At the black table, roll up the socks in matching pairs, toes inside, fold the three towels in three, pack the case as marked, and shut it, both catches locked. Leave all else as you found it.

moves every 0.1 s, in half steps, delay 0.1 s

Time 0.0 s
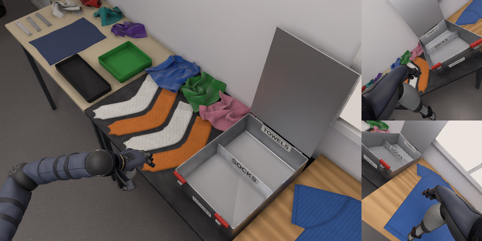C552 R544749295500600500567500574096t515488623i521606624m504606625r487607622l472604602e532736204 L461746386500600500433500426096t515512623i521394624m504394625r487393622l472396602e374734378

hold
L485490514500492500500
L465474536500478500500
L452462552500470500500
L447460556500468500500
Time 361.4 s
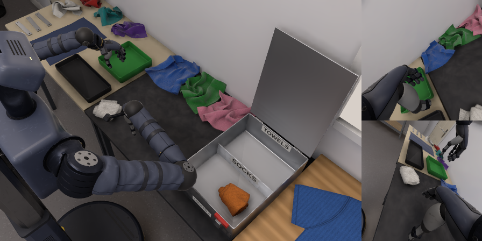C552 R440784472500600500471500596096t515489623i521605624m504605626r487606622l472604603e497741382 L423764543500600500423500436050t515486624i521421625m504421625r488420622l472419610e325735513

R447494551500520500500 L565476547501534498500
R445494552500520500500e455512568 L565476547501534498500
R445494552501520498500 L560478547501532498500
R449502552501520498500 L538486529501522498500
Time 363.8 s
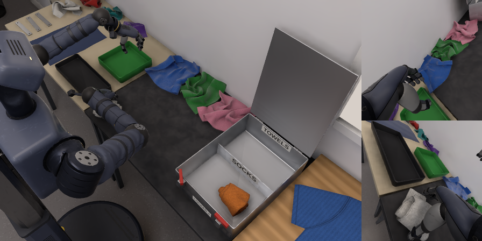C552 R406803508500600500521500598096t515489623i521605624m504606626r487606622l472604603e456746424 L440758556501600500407501463050t515486624i521421625m504420625r488420622l472419610e348734519

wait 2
Rt500511501i500488501m500492500r500492500l500494503
Rt500515501i500484501m500489500r500488500l500491504
Rt500513500i500487500m500489499r500488500l500492504
Rt500511500i500488500m500489500r500488500l501494503
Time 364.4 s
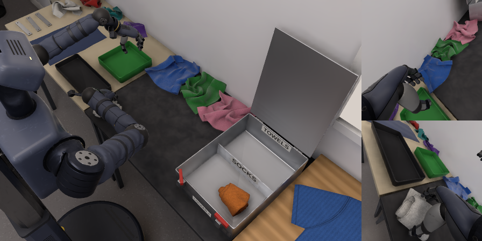C552 R406803508500600500521500598082t515499625i521593626m504598626r487598622l472598605e456746424 L440758556501600500407501463050t515486624i521421625m504420625r488420622l472419610e348734519

Rt500513500i500487500m500488500r500488500l501488503
Rt500514500i500488500m500488500r500488500
Rt500511500i500488500m500488500r500488500l500489500
Rt500509500i500488500m500488500r500488500l500490500
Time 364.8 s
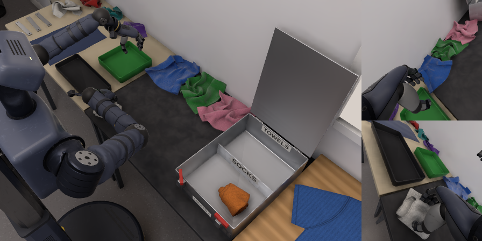C552 R406803508500600500521500598052t515514625i521578625m504583625r487582622l473585610e456746424 L440758556501600500407501463050t515486624i521421625m504420625r488420622l472419610e348734519

Rt500509500i500489500m500488500r500488500l500489500
Rt500509500i500494500m500488500r500489500l500489500
Rt500501500m500499500l500490500
Rt501506498i500494499m500499499r500493500l500491500
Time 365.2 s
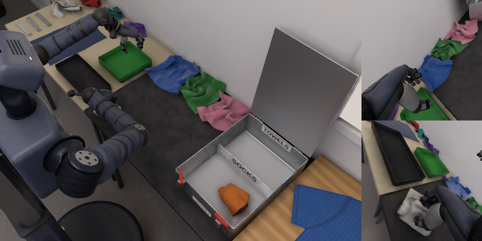C552 R406803508500600500521500598027t515524625i521565626m504568625r487567622l473571609e456746424 L440758556501600500407501463050t515486624i521421625m504420625r488420622l472419610e348734519

Rt501511497i499491498m500497499r500494500l500493500
Rt501513497i499491498
hold
Rm500498500r500498500l500499500
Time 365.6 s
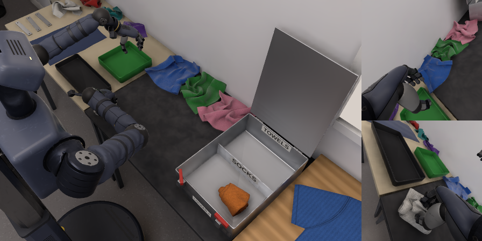C552 R406803508500600500521500598018t515530623i521560625m504565625r487560622l473561609e456746424 L440758556501600500407501463050t515486624i521421625m504420625r488420622l472419610e348734519

Rt501508498i500494498l500498500
Rr500497499
Rt501507499i500494499m500499500
Rt501506499i500495499l500499500
Rt501505499l500499500
Rt500504499r501497500l500498500
Rt500503499i500496499l500499500
Rt500502500
Rt500502500i500497500
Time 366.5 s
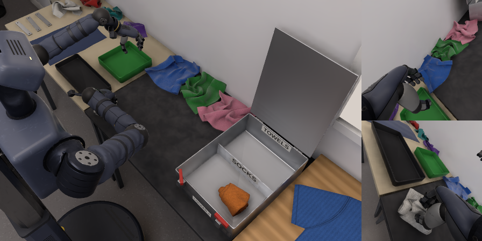C552 R406803508500600500521500598017t515529624i521559625m504563625r488556622l472557609e456746424 L440758556501600500407501463050t515486624i521421625m504420625r488420622l472419610e348734519

Rt500502500
Rl500499500
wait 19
Rt500499500i500502500m500504501r499503501l499504501
Rt500484502i500520503m500518503r499518504l496519502
Rt500468500i500538500m500533502r499540501l498539497
Rt500466498i499533499m500534500r501542498l501537493
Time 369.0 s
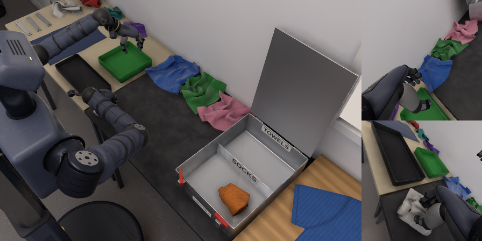C552 R406803508500600500521500598030t515523626i522566628m504569626r487562624l470564611e456746424 L440758556501600500407501463050t515486624i521421625m504420625r488420622l472419610e348734519

Ri499524496m500522498r501529496l502521494
Ri500511497m500511498l503508496
Rr500504499l501507496
hold
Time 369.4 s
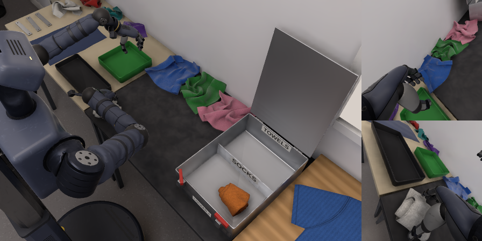C552 R406803508500600500521500598096t515490624i521603625m504603626r487605622l471599605e456746424 L440758556501600500407501463050t515486624i521421625m504420625r488420622l472419610e348734519

Ri500503499
hold
hold
hold
hold
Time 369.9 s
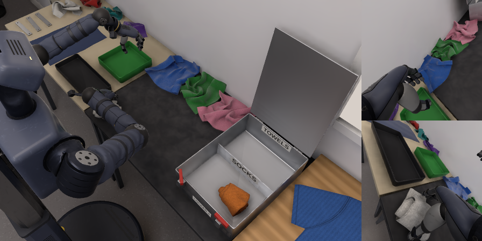C552 R406803508500600500521500598096t515489623i521603625m504605626r487606622l472604602e456746424 L440758556501600500407501463050t515486624i521421625m504420625r488420622l472419610e348734519

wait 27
R500504500 L500504500
R500516500e499518502 L500516500e499514502
R500530500e499532502 L501530498e500528503
R500534500e500536500 L500532500e502534501
R500522500e500522500 L500520500e500522500
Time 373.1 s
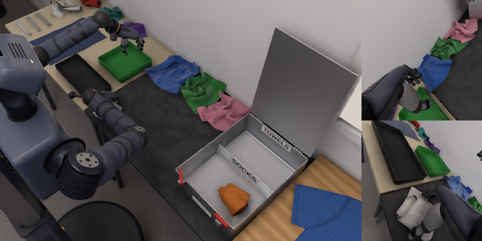C552 R406807508500600500521500598096t515489623i521603625m504605626r487606622l472604602e455749424 L440761556500600500407500463050t515486624i521421625m504420625r488420622l472419610e347737519

Re500510500
Ri500502499
Ri500503499 L500500500
hold
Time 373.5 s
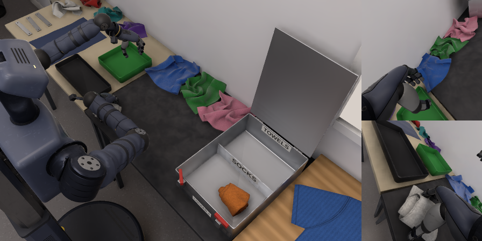C552 R406810508500600501521500598096t515489623i521603625m504606625r487606622l472604602e456752424 L440764556501600500407501463050t515486624i521421625m504420625r488420622l472419610e347740519

Rm501500500
Ri500502499
hold
Rt500511501i500493501m500493500r500493500l500495503
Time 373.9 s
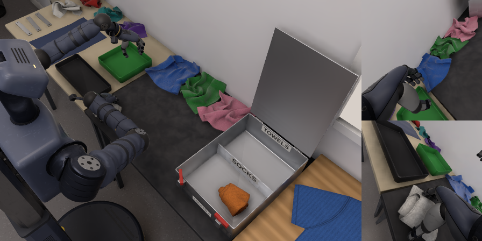C552 R406810508500600500521500598096t515489623i521605624m504606625r487606622l472604602e456752424 L440764556501600500407501463050t515486624i521421625m504420625r488420622l472419610e347740519

Rt500515501i500488501m500488500r500489500l500492505
Rt500513500m500488500r500489500
Rt500511500i500493499m500488500r500489500l501492503
R500502500498500499500t500513500i500492499m500488500r500489500l501493503
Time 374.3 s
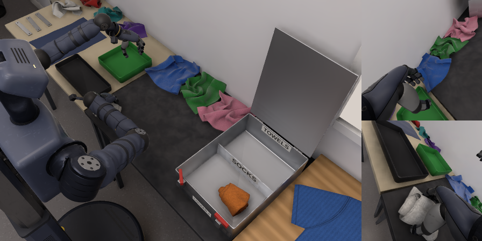C552 R406810508500600501521499598077t515503624i521594626m504595625r487595622l472597606e456752424 L440764556501600500407501463050t515486624i521421625m504420625r488420622l472419610e347740519

Rt500514500i500490500m500488500r500489500l500488502
Rt500512500i500489500m500488500r500488500l500484501
Rt500510500i500488500m500488500r500488500
Rt500509500i500488500m500488500r500488500l500489500
